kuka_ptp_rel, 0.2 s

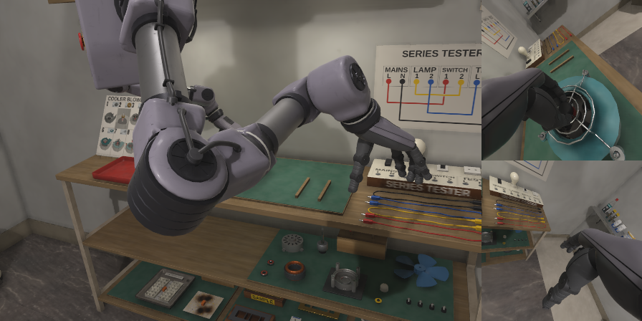R joints -24 56 140 26 -69 42, 380 -360 334, 0 0 -100, 100 0 0, 96, tips 15 -12 123, 26 105 124, 5 106 125, -16 106 122, -40 102 103. L joints -25 49 103 71 -44 -44, 331 435 125, -1 1 -100, -77 64 1, 25, tips 14 -25 125, 22 -65 126, 5 -65 125, -12 -43 56, -28 -40 51. Torso joints 650. Base. Camera -62 -904 667, 28 88 -38, 94 -33 -8

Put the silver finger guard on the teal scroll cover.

R: PTP_REL {A1 0.01, A2 -0.05, A3 0.01, A4 -0.01, A5 -0.03, A6 -0.03}
L: GRIP(33.0)
L: SET_thumb({thumb_x -0.1, thumb_y 6.4, thumb_z 0.1})
L: SET_index({index_x 0.1, index_y -4.5, index_z 0.1})
L: SET_middle({middle_x 0.0, middle_y -4.5, middle_z 0.2})
